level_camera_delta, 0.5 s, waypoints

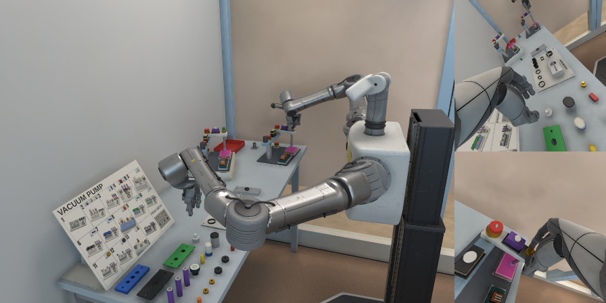R 338 655 1966, 0 100 -1, 53 0 85, 7, tips 17 34 122, 19 67 123, 7 48 68, -11 46 60. L -155 651 1127, 0 100 0, -20 0 -98, 37, tips 14 -24 134, 26 -77 135, 7 -78 135, -11 -43 71. Base. Camera 1583, -2 36 93, 100 5 0

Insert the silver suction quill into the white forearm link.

R499500509500500500493t501514495i502487495m500500500r500499501 L500500500t500500500i500499500m500500500r500500500 B500500500
